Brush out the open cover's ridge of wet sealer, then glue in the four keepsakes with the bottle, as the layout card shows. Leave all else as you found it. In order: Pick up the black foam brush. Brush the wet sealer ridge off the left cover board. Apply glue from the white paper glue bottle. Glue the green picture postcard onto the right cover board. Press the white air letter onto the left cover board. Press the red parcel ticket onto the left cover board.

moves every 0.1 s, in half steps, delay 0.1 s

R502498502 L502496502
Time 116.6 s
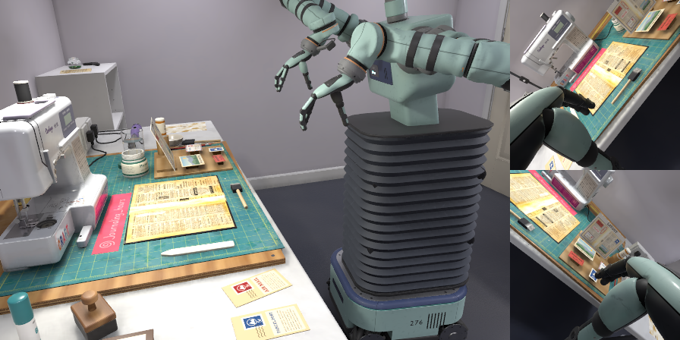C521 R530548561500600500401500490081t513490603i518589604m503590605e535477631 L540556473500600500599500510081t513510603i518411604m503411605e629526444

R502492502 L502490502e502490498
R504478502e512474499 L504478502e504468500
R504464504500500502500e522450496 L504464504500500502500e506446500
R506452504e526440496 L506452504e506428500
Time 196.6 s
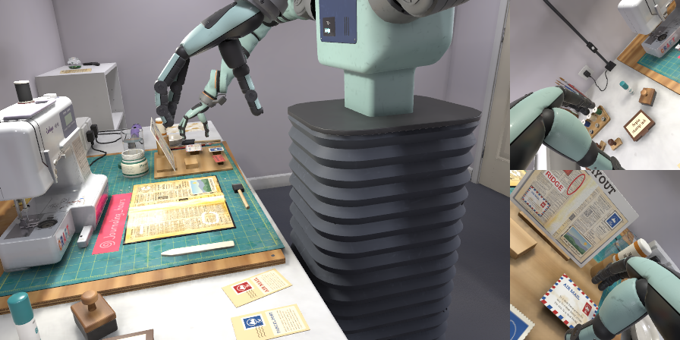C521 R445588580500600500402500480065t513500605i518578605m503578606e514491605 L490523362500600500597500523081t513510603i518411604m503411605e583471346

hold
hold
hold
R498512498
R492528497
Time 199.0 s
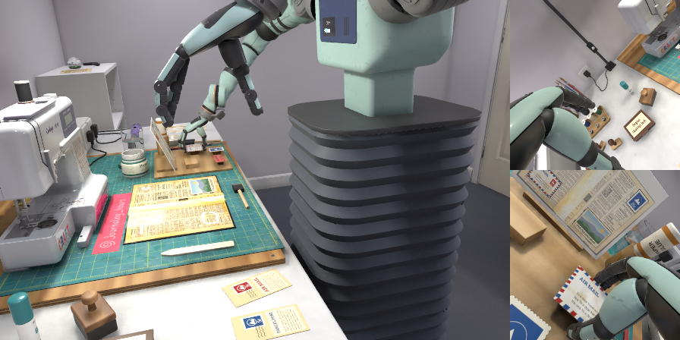C521 R443600579500600500402500481054t513505605i518571605m503572606e512502603 L490523362500600500597500523081t513510603i518411604m503411605e583471346

Rt500501500
Ri500499500
Rt500501500i500499500
Ri500499500
R502494500i500501500
R502486500i500501500
R504476500
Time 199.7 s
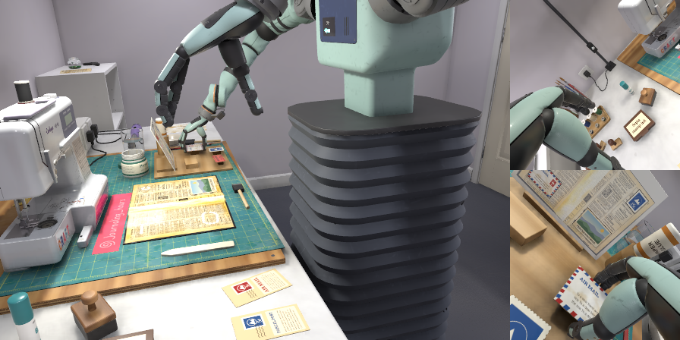C521 R443600579500600500402500481052t513507605i518571605m503571606e512502603 L490523362500600500597500523081t513510603i518411604m503411605e583471346

R508464495
R513458485
R515468461i500499500
R517486434
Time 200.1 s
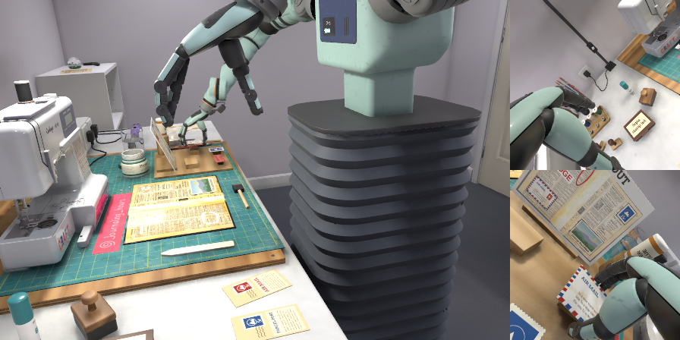C521 R445593577500600500402500481052t513507605i518572605m503571606e513496605 L490523362500600500597500523081t513510603i518411604m503411605e583471346

R519496414500498500500
R523498406e489528491
R524500402
R522500400
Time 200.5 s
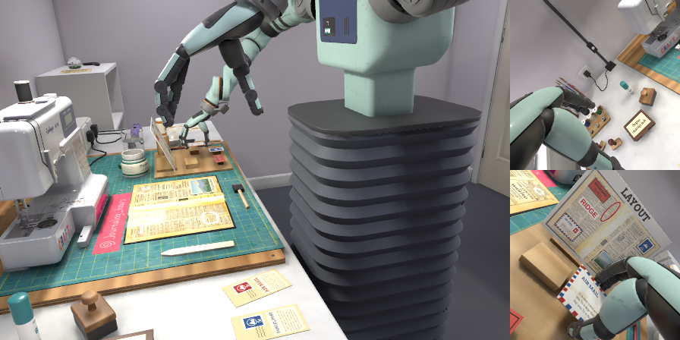C521 R449592560500600500402500481052t513507605i518571605m503571606e513500604 L490523361500600500597500523081t513510603i518411604m503411605e583471346

R522500400
R524500400500498500500
R522500402
R522502402e477558458
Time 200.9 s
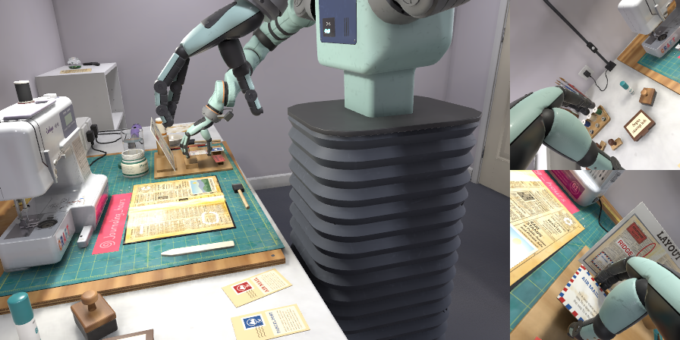C521 R453592537500600500402500480052t513507605i518571605m503571606e509512598 L490523361500600500597500523081t513510603i518411604m503411605e583472346

R522502402498498500500
R522500400
R522500400
R524502402e480560429
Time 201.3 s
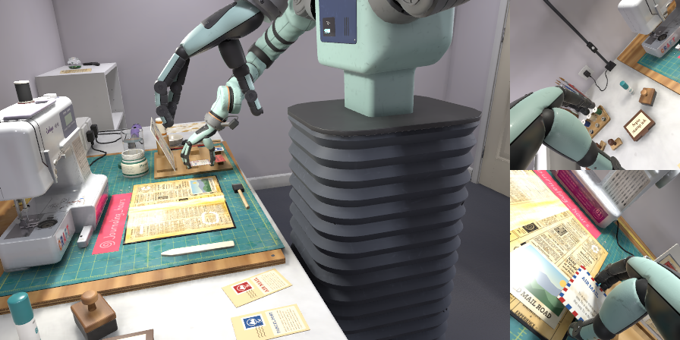C521 R458593515500600500402500479052t513507605i518571605m503571606e505526588 L490523361500600500597500523081t513510603i518411604m503411605e583471346

R522502402
R522500402500498500500
R522500402
R522500402e491540412
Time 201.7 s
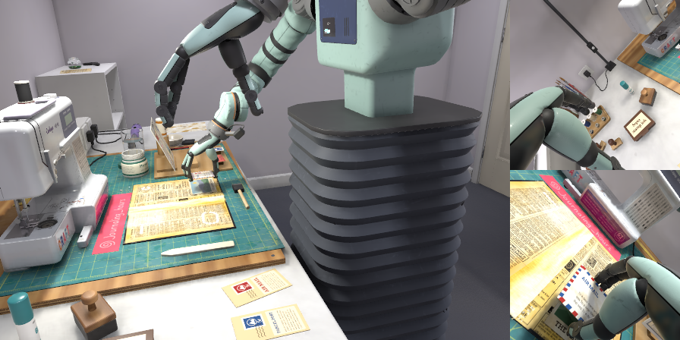C521 R463594493500600500402500479052t513507605i518571605m503571606e502539571 L490523361500600500597500523081t513510603i518411604m503411605e583472346

R522500402e491532410
R523500404e497528408
R523500408500498500500e501522412
R520500416e502514418
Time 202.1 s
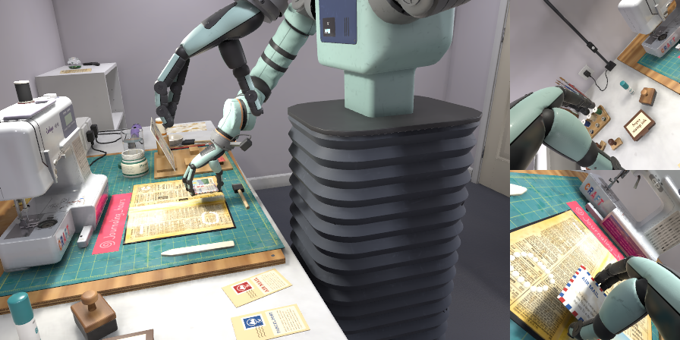C521 R468595471500600500402500479052t513507605i518571605m503571606e500547550 L490523361500600500597500523081t513510603i518411604m503411605e583472346

R515500437
R511498459
R506496479
hold
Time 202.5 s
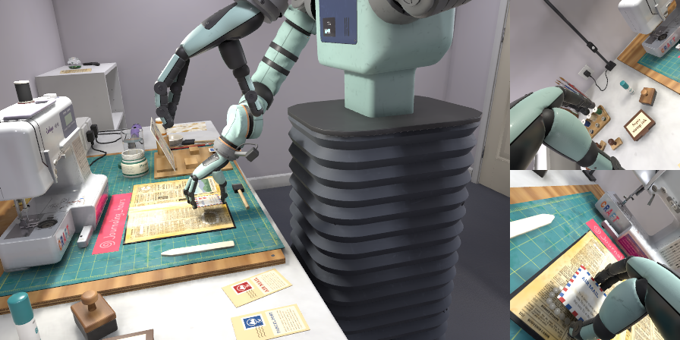C521 R471595456500600501402500478052t513507605i518571605m503571606e501550536 L490524361500600500597500523081t513510603i518411604m503411605e583472346

hold
hold
hold
R502498502
